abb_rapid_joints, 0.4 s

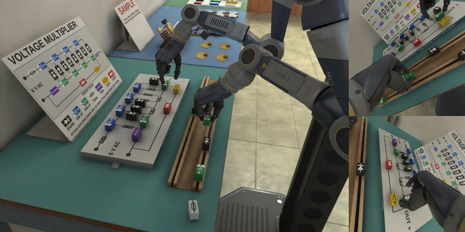R joints -15 8 21 95 29 -83 -59, 443 -128 84, 0 0 -100, 59 81 0, 29, tips 15 16 124, 15 77 126, 6 43 74, -10 41 65, -21 39 57. L joints -41 -30 -8 122 -33 -67 53, 273 86 79, 0 0 -100, -100 0 0, 7, tips 15 -29 124, 16 -59 125, 7 -44 70, -10 -41 62, -21 -40 56. Torso joints 668. Base. Camera 199 811 583, 19 -80 -57, -97 -23 0
T_ROB_R: MoveAbsJ [-15.1,7.9,20.9,95.1,29.1,-82.8,-58.6], vmax, fine, tool0;
T_ROB_R: g_MoveTo 28.9;
T_ROB_R: Set_thumb [15.5,16.4,124.4];
T_ROB_R: Set_index [14.9,77.3,125.7];
T_ROB_R: Set_middle [6.4,43.3,74.1];
T_ROB_R: Set_ring [-9.9,41.0,64.6];
T_ROB_R: Set_little [-21.2,39.1,57.4];
T_ROB_L: MoveAbsJ [-41.1,-30.0,-7.8,121.7,-32.6,-67.5,53.0], vmax, fine, tool0;
T_ROB_L: g_MoveTo 7.1;
T_ROB_L: Set_thumb [15.4,-29.5,124.1];
T_ROB_L: Set_index [16.0,-59.3,125.3];
T_ROB_L: Set_middle [6.5,-43.8,69.8];
T_ROB_L: Set_ring [-9.6,-40.6,61.7];
T_ROB_L: Set_little [-20.6,-39.6,55.7];
Set_torso [667.7];
Set_base [0.0,0.0,0.0];

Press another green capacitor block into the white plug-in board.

T_ROB_R: MoveAbsJ [-11.7,-18.8,21.5,115.7,29.0,-67.5,-38.1], vmax, fine, tool0;
T_ROB_R: Set_thumb [15.5,16.5,124.4];
T_ROB_R: Set_index [14.9,78.2,125.8];
T_ROB_R: Set_middle [6.4,43.3,74.2];
T_ROB_R: Set_ring [-9.9,40.0,65.6];
T_ROB_R: Set_little [-20.7,39.2,58.8];
T_ROB_L: MoveAbsJ [-37.3,-9.2,-2.5,112.3,-23.9,-74.1,40.3], vmax, fine, tool0;
T_ROB_L: g_MoveTo 0.0;
T_ROB_L: Set_thumb [16.9,-42.5,120.8];
T_ROB_L: Set_index [18.4,-46.0,120.7];
T_ROB_L: Set_middle [6.6,-43.8,65.2];
T_ROB_L: Set_ring [-9.5,-41.5,57.2];
T_ROB_L: Set_little [-20.9,-40.4,52.7];
Set_base [0.1,0.0,0.0];
